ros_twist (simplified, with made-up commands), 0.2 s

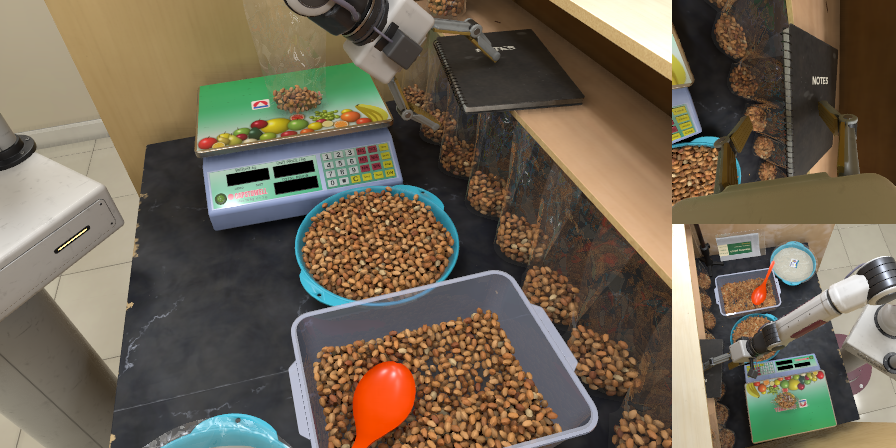R 508 571 189, 49 56 -67, 44 51 74, 110. Camera 721 -41 548, -43 57 -70, 84 54 -7

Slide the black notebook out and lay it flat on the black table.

twist: {linear: {x: -0.001, y: 0.003, z: 0.019}, angular: {x: 0.40, y: -0.24, z: -0.11}}
gripper: {position: 0.110}
